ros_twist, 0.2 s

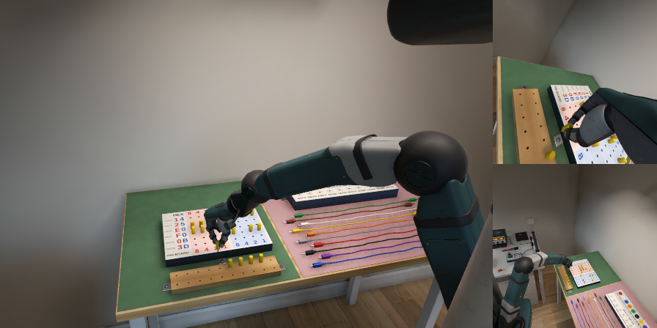R 448 442 95, 0 0 -100, 68 74 0, 0, tips 15 36 124, 17 57 126, 6 44 68. Camera -274 411 692, 89 -5 -45, -4 -100 3

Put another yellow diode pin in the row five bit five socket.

twist: {linear: {x: 0.141, y: 0.028, z: 0.014}, angular: {x: 0.00, y: 0.01, z: -0.15}}
gripper: {position: 0.001}
thumb: {thumb_x: 0.000, thumb_y: 0.000, thumb_z: 0.000}
index: {index_x: 0.000, index_y: 0.000, index_z: 0.000}
middle: {middle_x: 0.000, middle_y: 0.000, middle_z: -0.005}
